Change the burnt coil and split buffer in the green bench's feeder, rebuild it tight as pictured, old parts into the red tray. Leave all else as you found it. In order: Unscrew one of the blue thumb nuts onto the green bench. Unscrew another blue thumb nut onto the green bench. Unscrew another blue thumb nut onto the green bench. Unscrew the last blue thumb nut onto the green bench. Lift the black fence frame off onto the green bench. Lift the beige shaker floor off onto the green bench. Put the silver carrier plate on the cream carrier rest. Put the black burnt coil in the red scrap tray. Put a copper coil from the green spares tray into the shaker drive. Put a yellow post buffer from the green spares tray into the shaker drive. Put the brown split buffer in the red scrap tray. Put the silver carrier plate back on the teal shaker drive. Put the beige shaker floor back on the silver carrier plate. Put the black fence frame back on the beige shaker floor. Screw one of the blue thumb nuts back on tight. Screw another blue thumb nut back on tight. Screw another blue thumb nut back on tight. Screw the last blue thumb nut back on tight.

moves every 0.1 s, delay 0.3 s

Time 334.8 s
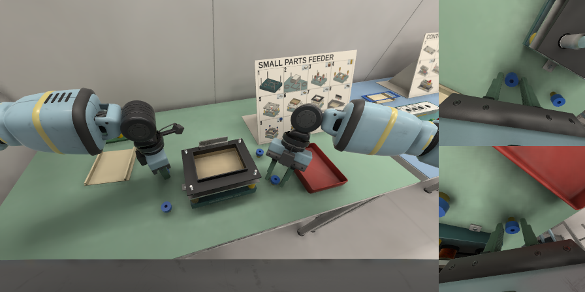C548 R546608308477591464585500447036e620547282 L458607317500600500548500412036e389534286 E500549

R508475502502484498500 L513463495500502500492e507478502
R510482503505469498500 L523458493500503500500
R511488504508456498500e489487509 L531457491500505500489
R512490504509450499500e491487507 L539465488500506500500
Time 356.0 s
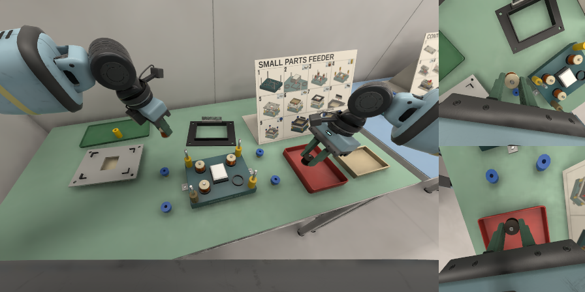C548 R575600322475597493475500597029e635544264 L467578334516597519576500435029e391523285 E500549

R500509501500500500511 L550507474499517500500
R500503500 L549513475500516499500e534504517
L548519476500516499500e536505516
L547522475500517500500
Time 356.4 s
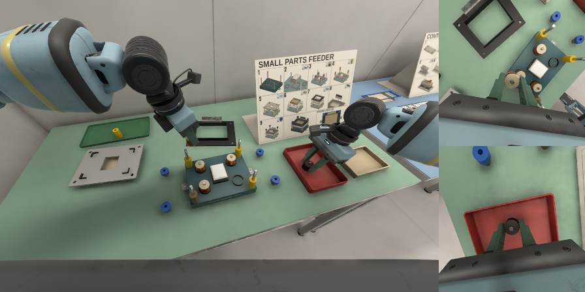C548 R577608323476597493475500597040e635547263 L489578323520597513557500418029e404522293 E500549

L546524476500517500500
L542524479500515500500
L530524484500510500500
L517522491500505499500
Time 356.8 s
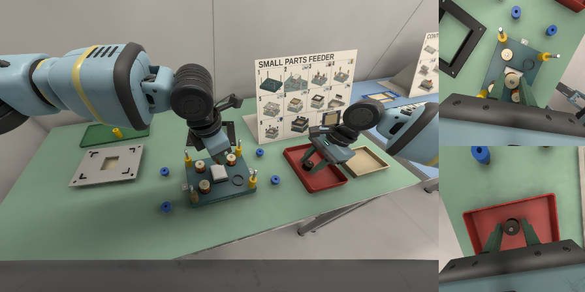C548 R577608323476597493475500597040e636547263 L509587312523597508535500406029e420525299 E500549

L507516497e508507502
L502509499
L500504500501500500500
hold
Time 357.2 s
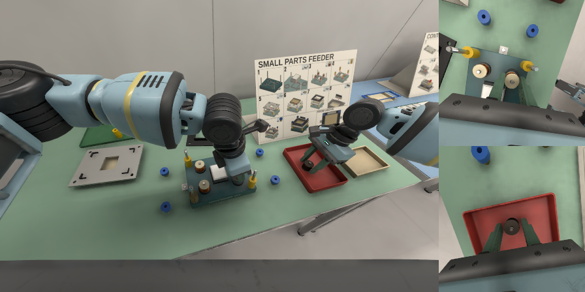C548 R577608322476597493475500597040e636547263 L518596307524597505526499403029e428531302 E500549

L500501500
hold
hold
hold
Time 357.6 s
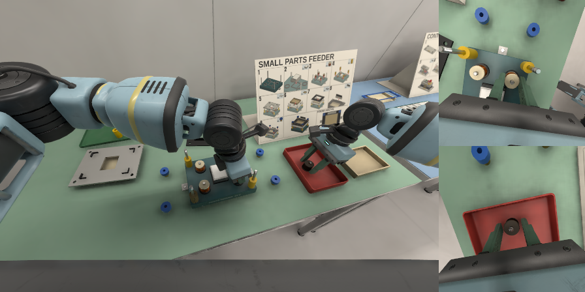C548 R577608322476597494475500597040e636547263 L518597307524597506526500403029e428531302 E500549

L500501500
L499503499
L499505499
L500505499
L500505500
hold
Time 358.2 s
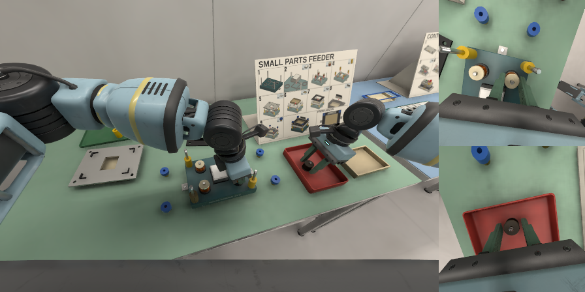C548 R577608322476597493475500597040e636547263 L518598307524597506526500403029e428532302 E500549

hold
L500502500
L500504500500500500514
L500505500500500500511
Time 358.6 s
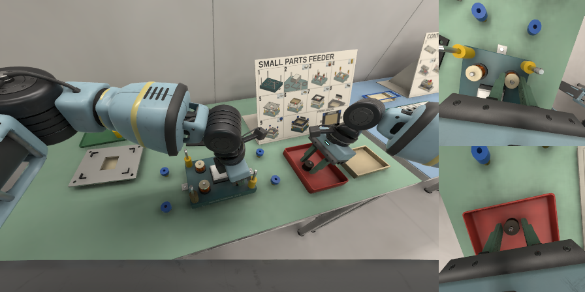C548 R577608322476597493475500597040e636547263 L518600307524597506526500403029e428532302 E500549

hold
hold
hold
hold
hold
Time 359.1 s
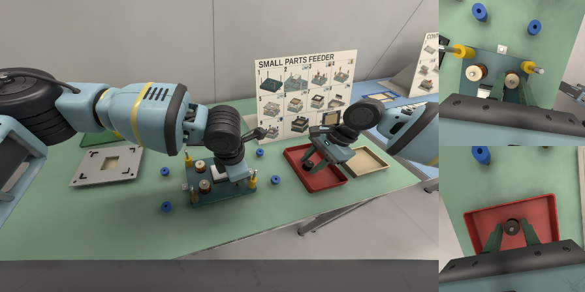C548 R577608322476597494475500597040e636547263 L518601307525597506526500403036e428533302 E500549

hold
hold
R500492500 L500492500
R500484500 L500483500
R500478500 L500477500
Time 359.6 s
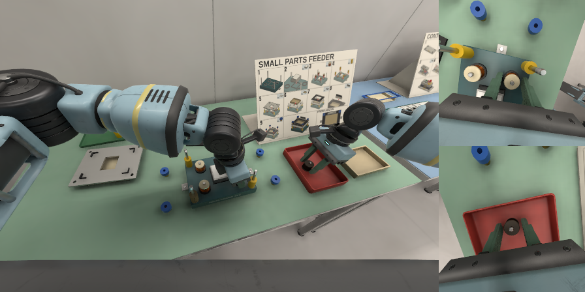C548 R577608322476597493475500597040e636547263 L518601307524597506526500403040e429533302 E500549

R498476499 L498475500
R488474497 L488474505e489485496
R477474493e495489507 L476474511e477485494
R464478488e492489512 L462479517e465491490
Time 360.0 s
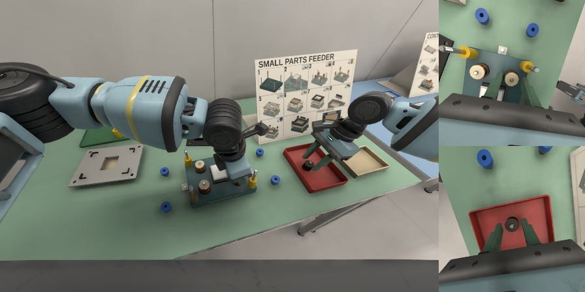C548 R577601322476597494475500597040e636544263 L518594307524597506526500403040e428529301 E500549

R455481486 L453484521e458495487
R451485485 L450487523
R451484485 L450487524
R452485484 L450491523
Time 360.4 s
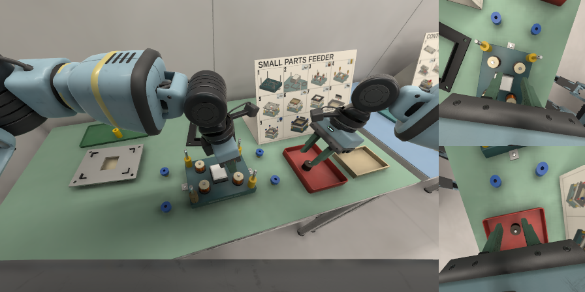C548 R566591319476597494475500597040e632541268 L506584313524597506525500403040e413525298 E500549

R452484484500500501503 L449494523
R451485484e473489525 L448498523499500501500e469503482
R450487484 L448502523499500501503e472505482
R450492484500500500496 L449505524e475507483
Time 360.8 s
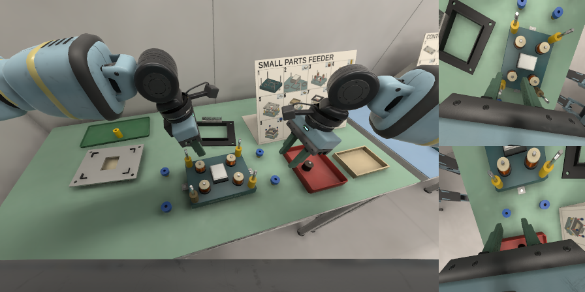C548 R545584312476597494475500597040e624539279 L484580323525597506525500403040e397527290 E500549

R450497484500500500495 L449507524500500500496e478508484
R450502483 L449508524e481508485
R449503484 L449507524e484506486
R449506484 L449508523
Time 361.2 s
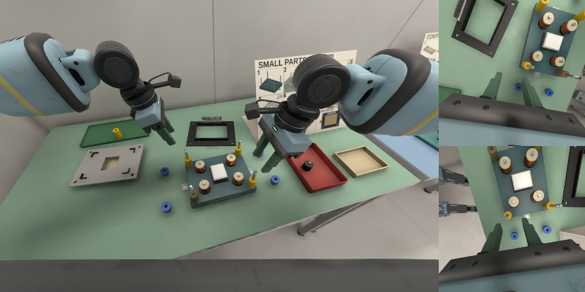C548 R524579305476597494475500597038e609534290 L462581333524597506525499403043e386529283 E500549

R450508483 L449509523
R451508484 L449508523
R455509485500500501500 L450507523
R468513489 L450507523
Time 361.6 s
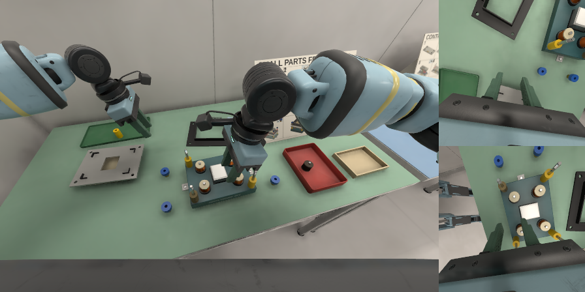C548 R502582298477597494475500597038e590534299 L440585344525597505525499403039e380533278 E500549

R481516494 L449507524e503503504
R492512498e492504501 L450508523e506501507
R498505500 L454510522
L466514516501500501500
